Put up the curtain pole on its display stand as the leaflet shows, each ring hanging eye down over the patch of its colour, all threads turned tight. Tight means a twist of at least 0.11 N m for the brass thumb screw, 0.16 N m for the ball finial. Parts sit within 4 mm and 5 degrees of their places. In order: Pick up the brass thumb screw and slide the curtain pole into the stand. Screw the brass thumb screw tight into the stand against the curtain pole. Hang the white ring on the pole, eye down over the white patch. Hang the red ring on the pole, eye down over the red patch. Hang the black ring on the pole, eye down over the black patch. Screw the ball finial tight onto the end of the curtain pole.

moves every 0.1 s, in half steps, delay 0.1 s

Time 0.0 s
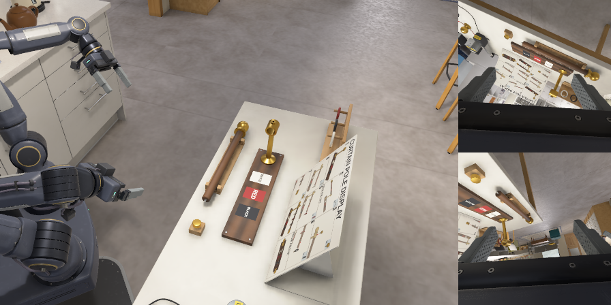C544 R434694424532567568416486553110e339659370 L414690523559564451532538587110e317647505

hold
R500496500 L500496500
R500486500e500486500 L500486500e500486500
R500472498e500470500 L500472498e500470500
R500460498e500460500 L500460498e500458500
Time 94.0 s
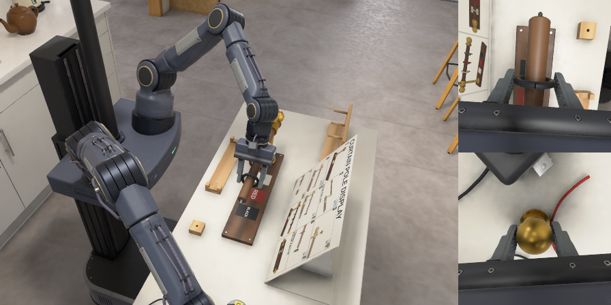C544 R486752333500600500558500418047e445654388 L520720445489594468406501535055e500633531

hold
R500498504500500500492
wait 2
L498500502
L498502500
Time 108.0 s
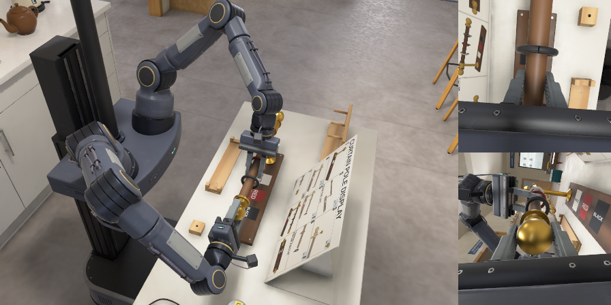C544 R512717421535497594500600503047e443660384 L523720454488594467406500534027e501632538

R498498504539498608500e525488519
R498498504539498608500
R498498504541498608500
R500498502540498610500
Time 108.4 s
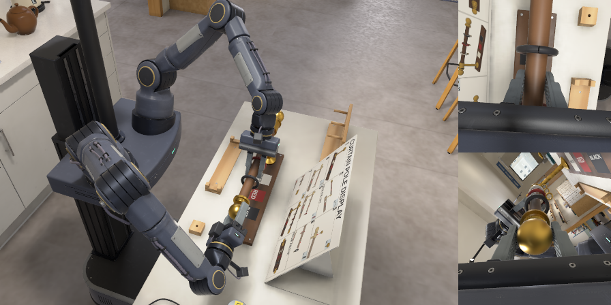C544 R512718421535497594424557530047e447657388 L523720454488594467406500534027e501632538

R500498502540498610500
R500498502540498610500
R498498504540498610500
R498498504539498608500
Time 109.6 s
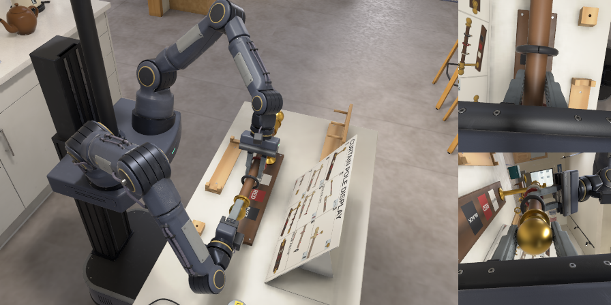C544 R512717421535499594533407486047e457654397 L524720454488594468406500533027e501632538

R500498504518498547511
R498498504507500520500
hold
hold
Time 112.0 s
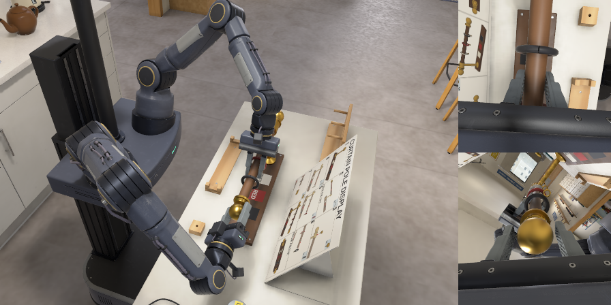C544 R512717421535497593447582523058e445659386 L523720454488594468406500534027e501632538

R500498502459502392500
R500498504460502390500e487512487
R498498504462502390500
R498498502462504390500
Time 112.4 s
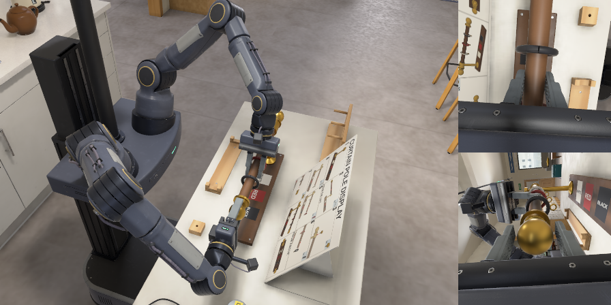C544 R512717421534497594524597495058e441661382 L523720454488594467406500534027e501632538

R498498502465504404500
R498498502472502424500
R498498504482500451500
R498498502491500478500
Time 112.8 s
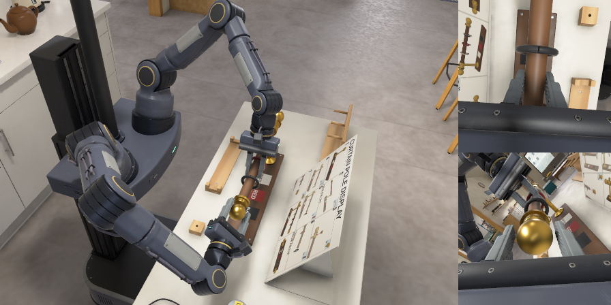C544 R512717421534497594575561475058e438664380 L523720454488594468406500534027e501632538

R498498502
hold
hold
R500498502500500500485
hold
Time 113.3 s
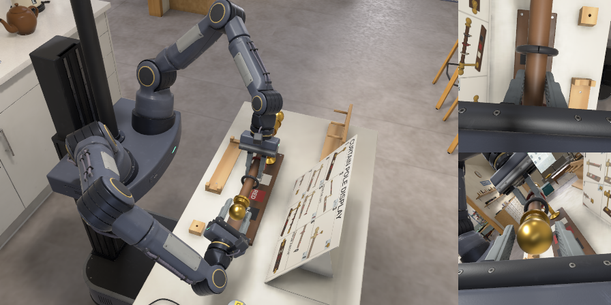C544 R512717421534497594579556474058e438664380 L523720454488594468406500534027e501632538

hold
R498498504
hold
hold
R498498504505500512500
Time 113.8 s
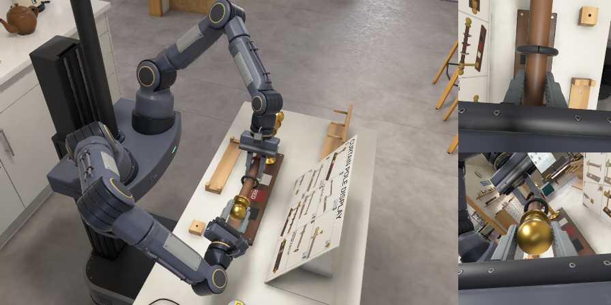C544 R512717421534497594579556474047e438664380 L523720454488594468406500534027e501632538

R498498504512500535500
R500498504521498561500
R500498502532498588500e525488517
R500498504537496604500
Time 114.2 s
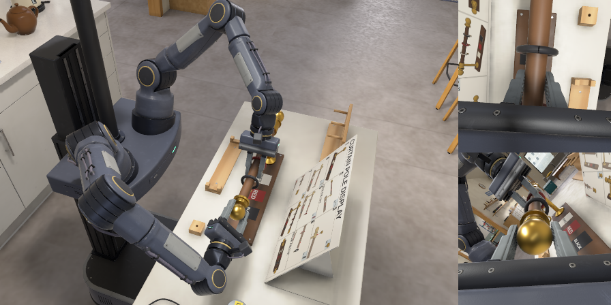C544 R512717421534497594556581482047e440662382 L523720454488594468406500534027e501632538

R498498504538496610500
R498498504539496608500
R498498504541498608500
R498498504539498606500
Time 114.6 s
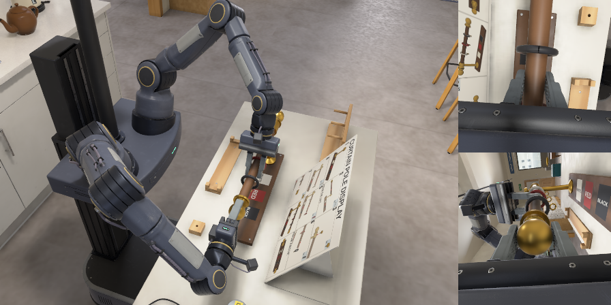C544 R512717421535497594471595514047e445659385 L523720454488594468406500534027e501632538

R498498504539496608500
R500498504540496610500
R500498504541498608500
R500498504539498608500e523492519
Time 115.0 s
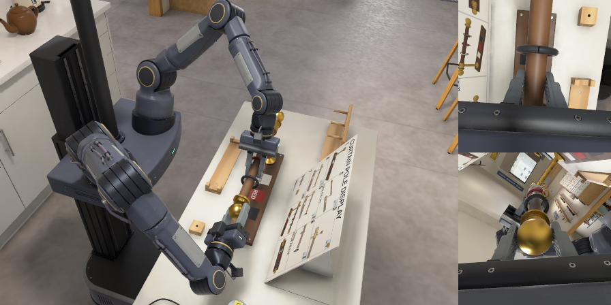C544 R512718421535497594418548532047e448657388 L523720454488594467406500534027e501632538

R498498504538498610500
R500498504539498608500
R500498504540498610500
R500498504539498608500
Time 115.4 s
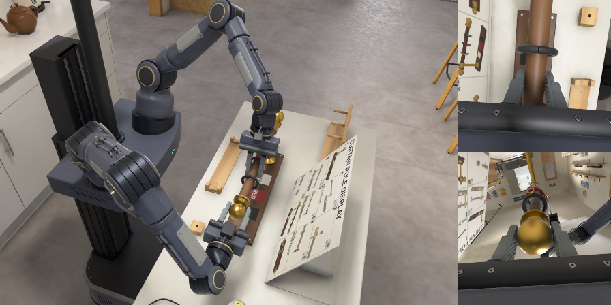C544 R512718421535497594412464532047e452656392 L523720454488594467406500534027e501632538

R498498504538498610500
R498496504538498612500
R500496504539498608500e521496519
R500498504539498608500
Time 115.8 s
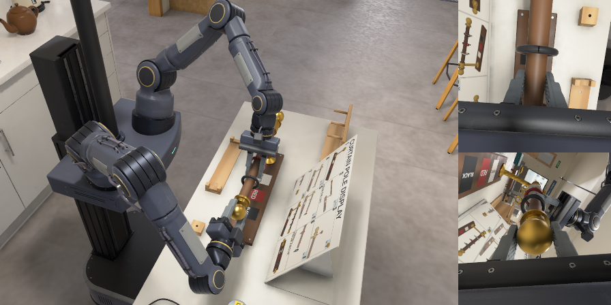C544 R512717422535498594467406511047e456654395 L524720454488594467406500534027e501632538

R500498504538496610500
R500498504535496596500
R500498504528498576500
R500498504518500547511
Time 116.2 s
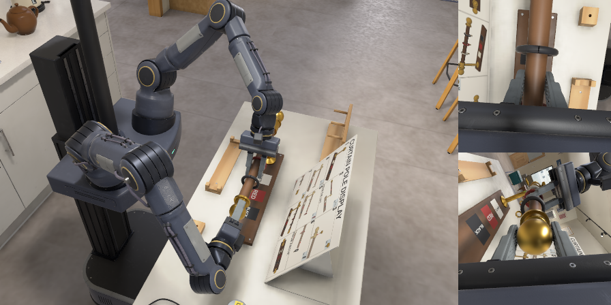C544 R512717421534499594539409484047e458654398 L524720454488594468406500533027e501632538

R500498504507500520500
R500498504502500504500
hold
hold
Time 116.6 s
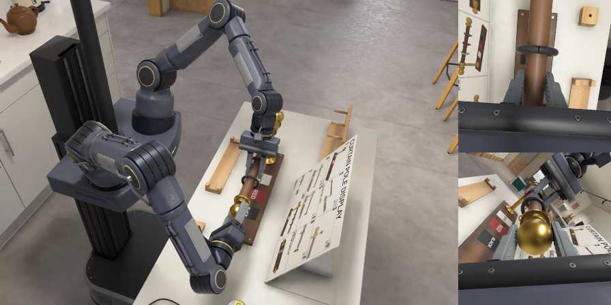C544 R512717422534498594552417480058e459654398 L523720454488594468406500534027e501632538

R498498502
R498498502497500488500
R498498502488502467500
R498500502477502441500
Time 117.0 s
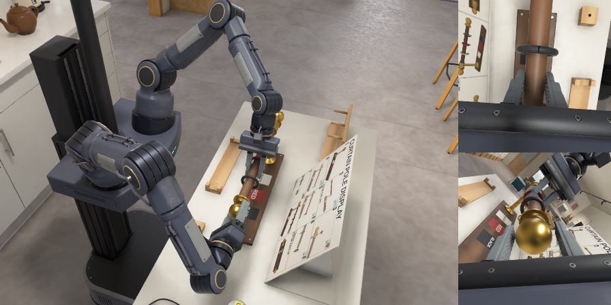C544 R512717422534498594547414481058e458654397 L523720454488594468406500534027e501632538

R498498502468502414500e494502494
R498498502463502398500
R500498502463502394500
R498500502461504392500
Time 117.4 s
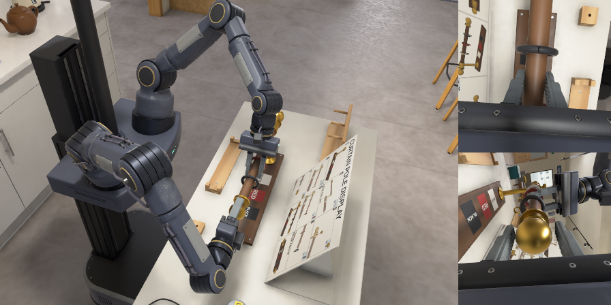C544 R512717422535499594485401504058e456654395 L523720454488594468406500534027e501632538

R498500502461504394500
R498498502461502392500
R500498502461502392500
R500498502461504394500e491508488
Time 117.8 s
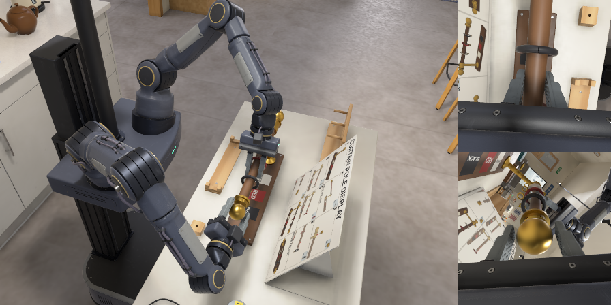C544 R512718422535498594422445528058e452655392 L523720454488594468406500534027e501632538

R498498502460504390500
R498498502462502390500
R498498502461502392500
R500498502461504394500
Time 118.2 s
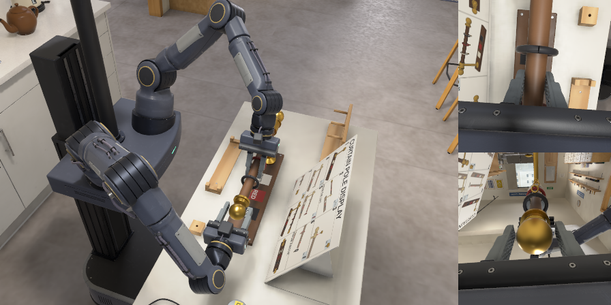C544 R512718422535497594410526535058e449657388 L523720454488594468406500534027e501632538

R498496502461504394500
R498498502461502394500
R498498502459502392500e489512487
R500498504461502394500
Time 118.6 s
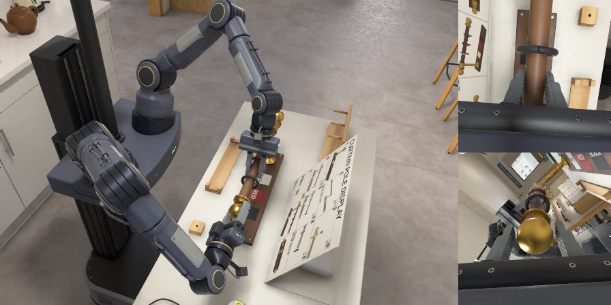C544 R512717421535497594468593515058e445659385 L523720454488594468406500534027e501632538

R500498504461504392500
R498498502461504392500
R496498502461502392500
R498498502465502404500
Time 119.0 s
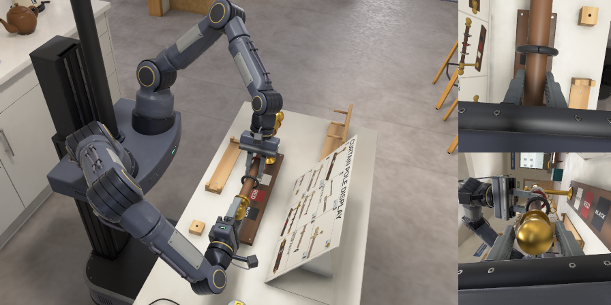C544 R512717422534497594536593490058e441662382 L523720454488594468406500534027e501632538

R498498502474502427500
R498498504482502453500
hold
R500498502498500496500
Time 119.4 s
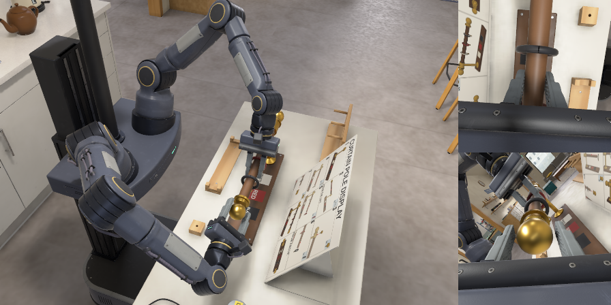C544 R512717422534497594573563476058e438663380 L523720454488594468406500534027e501632538

R500498502
hold
R498498504500500500494
hold
hold
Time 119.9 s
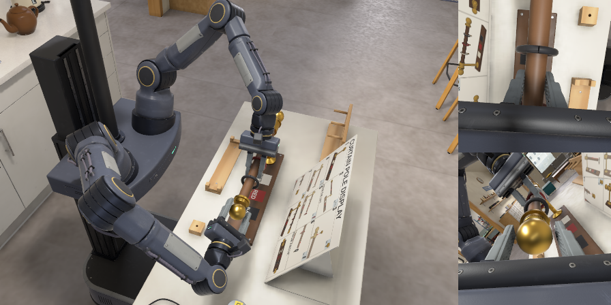C544 R512717422534497594574563476058e438663380 L523720454488594468406500534027e501632538

hold
R498498502500500500494
Re508498504
R498498502500500500494
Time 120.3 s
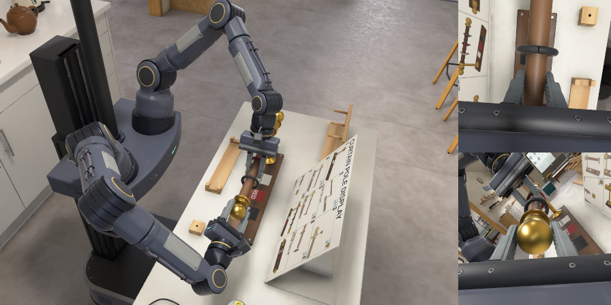C544 R512717422534497594574563476047e439663380 L523720454488594468406500534027e501632538

hold
hold
hold
R500498502503500512500
R500498502510498533500
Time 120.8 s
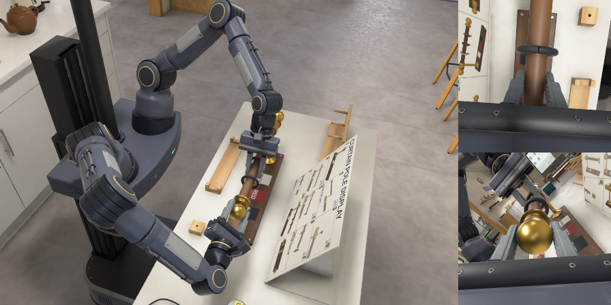C544 R512717422534497594573564476046e439663381 L523720454488594468406500534027e501632538

R500498502521498559500
R498498502530498586500
R498498502535498602500
R498498502539498606500
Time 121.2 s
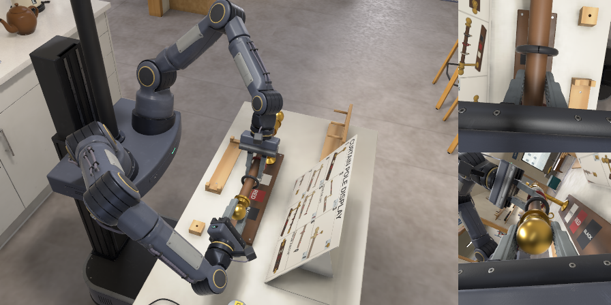C544 R512717422534497594533594491046e442660383 L523720454488594467406500534027e501632538

R498498502539498608500
R500498502541496608500
R500498502539496606500
R500498502539498608500
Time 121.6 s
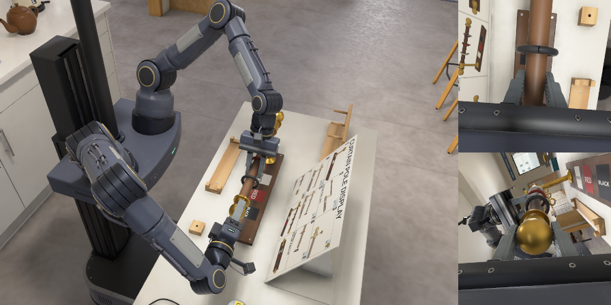C544 R512717422534497594457588519046e446658386 L523720454488594468406500534027e501632538

R498498504539498608500e521490519
R498498504541498608500
R498498504539498608500
R500498502539498608500
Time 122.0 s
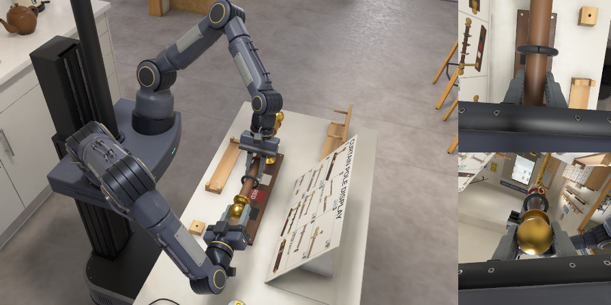C544 R512718422535497594407513535046e450656390 L523720454488594468406500534027e501632538

R500498502539498608500
R498498504539498608500
R498498504537498606500
R498498504537498606500e521494519
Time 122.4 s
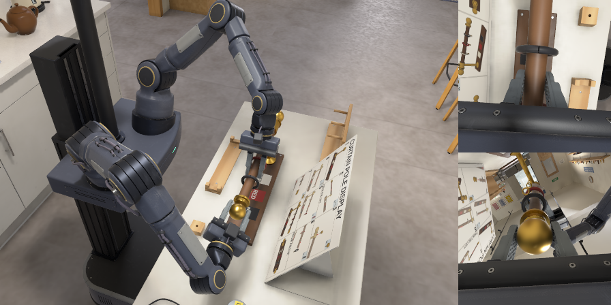C544 R512717422535497594423443527046e453655393 L523720454488594468406500534027e501632538

R500498504537498608500
R500498504539498608500
R500498504539498608500
R498498504539496606500
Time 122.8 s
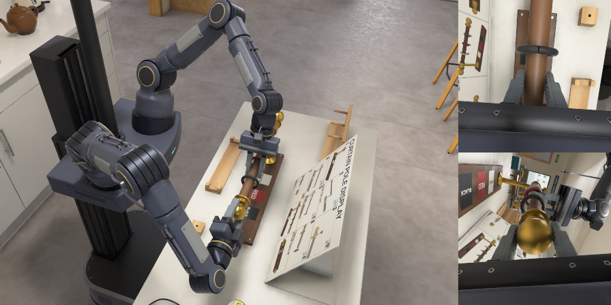C544 R512717422535498594487401503046e457654396 L523720454488594468406500534027e501632538

R498498504535496596500
R500496504526498573500
R500496504518500549500
R500498504509500520500
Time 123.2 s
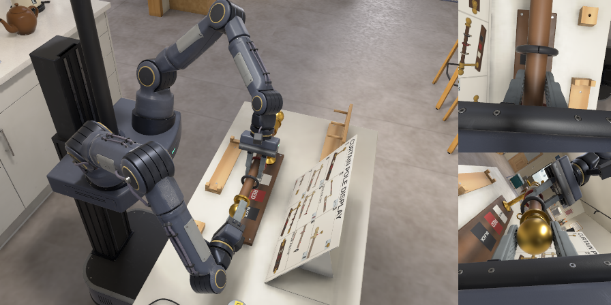C544 R512717422534499594548414481046e459654398 L523720454488594467406500534027e501632538

hold
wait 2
R498498504500500500512
hold
hold
